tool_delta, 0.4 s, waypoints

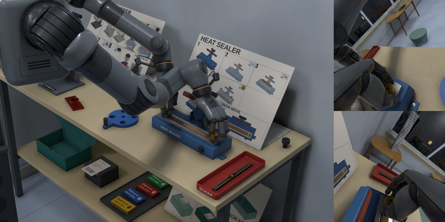R 180 928 1465, 1 100 0, 56 -1 -83, 24, tips 17 27 123, 25 68 124, 6 66 124, -14 43 56. L 9 930 1626, 0 100 0, -27 0 96, 23, tips 16 -25 124, 25 -66 125, 6 -65 124, -14 -43 56. Base. Camera 1001, 1 50 87, 100 -2 0

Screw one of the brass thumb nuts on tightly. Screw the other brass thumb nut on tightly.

R497501501500499437512t500493500i501504500m500506500r500498509 L502499500501500436516t500506500i501493500m500487500r500503509 B500500500
